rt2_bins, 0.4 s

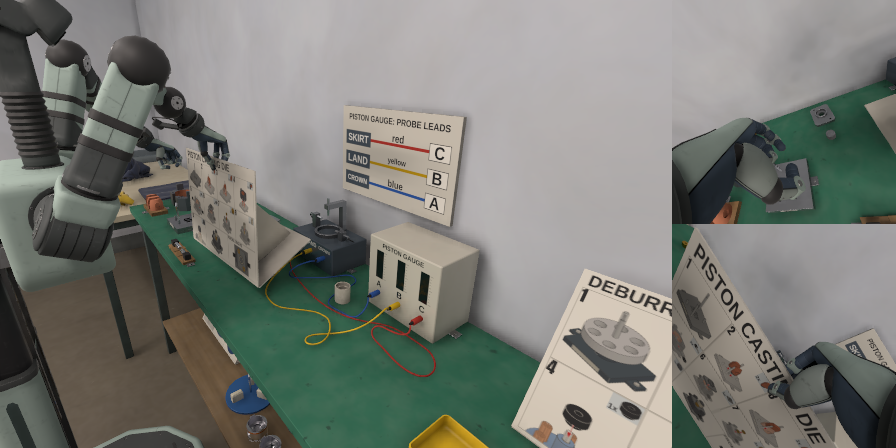R 419 35 340, 7 -1 -100, 97 25 6, 0, tips 13 32 104, 18 42 106, 4 40 103, -11 39 101. L 400 406 263, 14 -31 -94, -91 -41 0, 12, tips 14 -22 90, 14 -57 91, 6 -36 62, -8 -34 55. Base. Camera 68 -945 570, 57 73 -38, 79 -62 0

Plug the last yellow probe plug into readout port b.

0 127 129 111 127 128 118 255 128 128 128 128 128 128 128 128 128 128 128 128 128 128 128 128 128 128 216 128 128 128 128 128 128 128 128 128 128 128 128 128 128 128
